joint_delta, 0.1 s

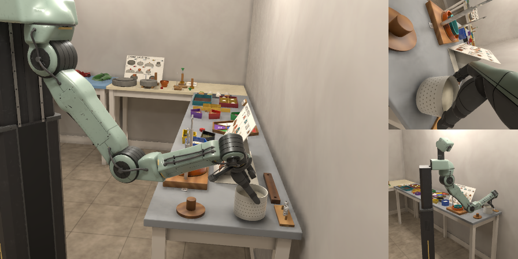R joints -17 34 80 48 -96 -112, 644 341 96, 43 37 -83, -65 76 0, 115, tips 19 -13 148, 30 125 149, 8 126 150, -13 49 80. Torso joints 653. Base. Camera 1039 -694 632, -50 82 -29, 84 54 5

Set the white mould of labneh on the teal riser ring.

R498498484495516484500t500500501i499500500m500499500r500500499
